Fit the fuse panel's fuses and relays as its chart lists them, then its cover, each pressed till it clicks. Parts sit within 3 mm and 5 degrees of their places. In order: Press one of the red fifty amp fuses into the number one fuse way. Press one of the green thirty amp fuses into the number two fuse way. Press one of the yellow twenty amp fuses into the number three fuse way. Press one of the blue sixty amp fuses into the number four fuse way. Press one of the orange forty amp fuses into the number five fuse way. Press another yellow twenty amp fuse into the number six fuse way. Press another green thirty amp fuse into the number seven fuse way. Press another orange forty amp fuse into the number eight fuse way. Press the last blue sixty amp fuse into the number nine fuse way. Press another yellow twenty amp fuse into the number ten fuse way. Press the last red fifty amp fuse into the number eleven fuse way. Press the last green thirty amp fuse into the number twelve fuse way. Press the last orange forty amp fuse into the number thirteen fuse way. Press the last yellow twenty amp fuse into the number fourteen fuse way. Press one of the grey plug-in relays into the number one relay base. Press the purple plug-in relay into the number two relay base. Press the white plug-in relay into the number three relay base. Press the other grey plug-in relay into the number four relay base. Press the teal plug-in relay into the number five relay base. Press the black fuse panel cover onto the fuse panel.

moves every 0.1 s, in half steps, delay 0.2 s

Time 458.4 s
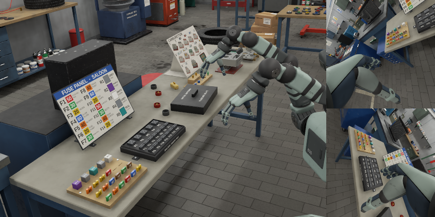C527 R548650625500600499401500486081t513490603i518589604m503590605r489590602e633642630 L557651521500600500599500515080t513510603i518411604m503411605r489410602e645644526

Re510460529 Le517454487
R502500498e506460532 Le515454485
Re500462534 Le513454485
Re496464536 L504500500e511454485
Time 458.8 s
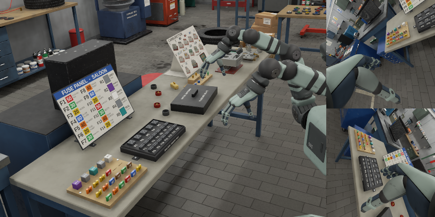C527 R548650625500600500401500486081t513490603i518589604m503590605r489590602e637633636 L557651521500600500599500515080t513510603i518411604m503411605r489410602e649634524

Re494466536 Le509456483
Re494468536 Le505458486
Re496468534 Le503458486
Re496468530 Le503458486
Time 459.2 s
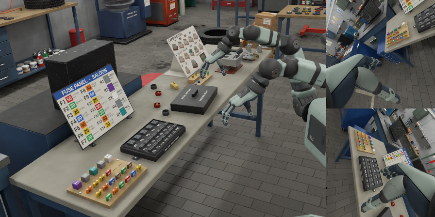C527 R548650625500600500401500486081t513490603i518589604m503590605r489590602e637625643 L557651521500600500599500515080t513510603i518411604m503411605r489410602e653623521

Re496468528 Le501458486
Re496468526 Le499460486
Re495468524 Le497460488
Re495470524 Le497460488
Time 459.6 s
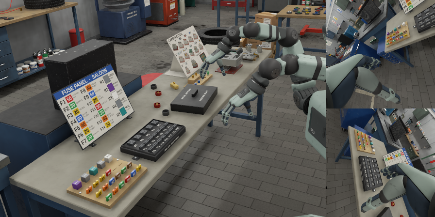C527 R548650625500600500401500486081t513490603i518589604m503590605r489590602e636618650 L557651521500600500599500515080t513510603i518411604m503411605r489410602e654614517

Re493470522 Le495460488
Re493470520 Le493462488
Re493470518 L502498498e493462490
Re493470518 Le491462490
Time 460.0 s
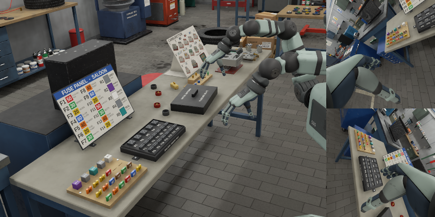C527 R548650625500600500401500486081t513490603i518589604m503590605r489590602e636611656 L557651521500600500599500515080t513510603i518411604m503411605r489410602e654605515

Re491470517 Le491462490
Re491470515 Le489462491
Re491470515 Le489464491
Re491472513 L504498500e490466493
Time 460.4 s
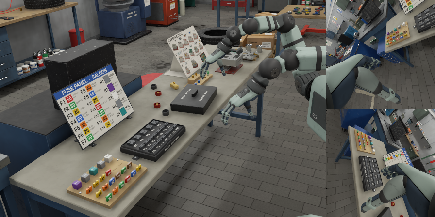C527 R548650625500600500401500486081t513490603i518589604m503590605r489590602e635604660 L557651521500600500599500515080t513510603i518411604m503411605r489410602e653596513

Re491476511 Le490470495
Re492480508 Le490476495
R502496500e492484506 Le490480497
Re494486504 L502498498e490484497
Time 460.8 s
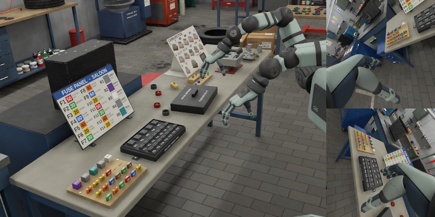C527 R548650625500600500401500486081t513490603i518589604m503590605r489590602e633598663 L557651521500600500599500515080t513510603i518411604m503411605r489410602e652589511

Re494488502 Le492486498
hold
Re496492502 Le494492498
hold
